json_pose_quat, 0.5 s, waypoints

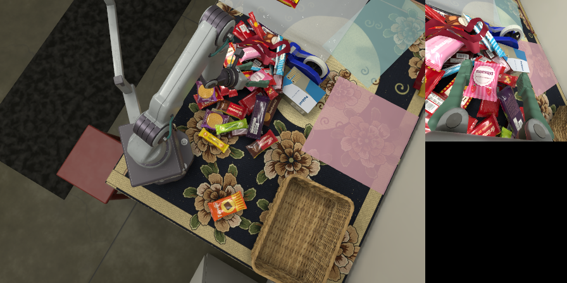R 415 177 131, 85 7 -53, 27 -91 31, 88. Camera 159 -140 1007, 4 14 -99, 96 -27 0
{"arm": {"position": [0.415, 0.177, 0.131], "rotation": [0.073, 0.850, 0.198, 0.482], "gripper": 0.088}}

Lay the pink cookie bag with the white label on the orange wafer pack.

{"arm": {"position": [0.418, 0.175, 0.068], "rotation": [0.081, 0.850, 0.197, 0.481]}}
